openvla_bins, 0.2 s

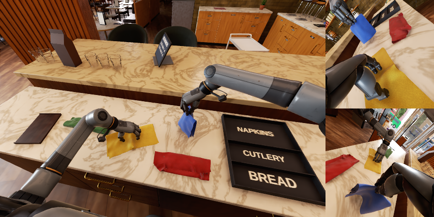R 129 19 652, 1 71 71, -100 0 2, 0, tips 16 40 124, 24 53 126, 6 52 125, -13 48 121. L -179 164 717, -1 69 72, -96 20 -20, 59, tips 17 -9 123, 27 -85 124, 6 -84 124, -16 -84 121. Base. Head 12 46. Camera 645, 0 -70 -72

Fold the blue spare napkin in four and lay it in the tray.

128 128 128 128 128 128 0 128 128 128 128 128 128 128 128 128 128 128 128 128 125 126 128 128 128 158 128 128 128 128 129 129 128 128 128 128 128 128 128 128 128 128 128
